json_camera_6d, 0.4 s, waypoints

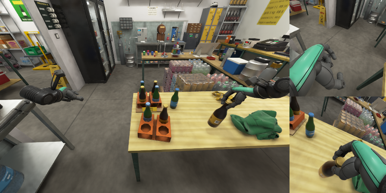R 430 43 506, -20 76 62, 12 -61 79, 20, tips 15 30 124, 25 61 125, 7 68 125, -10 42 57, -22 41 52. L -371 0 561, 41 30 86, 77 39 -50, 25, tips 17 -19 106, 17 -75 107, 6 -44 74, -10 -40 66, -21 -39 59. Base. Camera 593, 0 -79 -61
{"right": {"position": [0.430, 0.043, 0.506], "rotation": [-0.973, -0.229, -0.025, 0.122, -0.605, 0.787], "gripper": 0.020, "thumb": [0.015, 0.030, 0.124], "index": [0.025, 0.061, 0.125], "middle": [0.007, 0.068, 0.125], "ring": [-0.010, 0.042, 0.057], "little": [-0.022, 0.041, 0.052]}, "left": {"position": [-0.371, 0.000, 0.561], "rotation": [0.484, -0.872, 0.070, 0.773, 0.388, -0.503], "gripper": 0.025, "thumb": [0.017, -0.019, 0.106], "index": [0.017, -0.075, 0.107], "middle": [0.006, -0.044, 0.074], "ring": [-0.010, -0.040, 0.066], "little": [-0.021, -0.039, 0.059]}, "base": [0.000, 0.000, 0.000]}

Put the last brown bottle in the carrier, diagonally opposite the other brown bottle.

{"right": {"position": [0.343, 0.052, 0.490], "rotation": [-0.939, 0.002, -0.344, -0.280, -0.585, 0.761], "gripper": 0.005, "thumb": [0.019, 0.064, 0.109], "index": [0.021, 0.045, 0.119], "middle": [0.006, 0.051, 0.118], "ring": [-0.010, 0.041, 0.057], "little": [-0.022, 0.041, 0.051]}, "left": {"position": [-0.371, 0.001, 0.561], "rotation": [0.484, -0.873, 0.065, 0.772, 0.391, -0.501], "gripper": 0.025, "thumb": [0.016, -0.019, 0.106], "index": [0.017, -0.076, 0.107], "middle": [0.006, -0.044, 0.074], "ring": [-0.010, -0.040, 0.066], "little": [-0.021, -0.039, 0.059]}, "base": [0.000, 0.000, 0.000]}
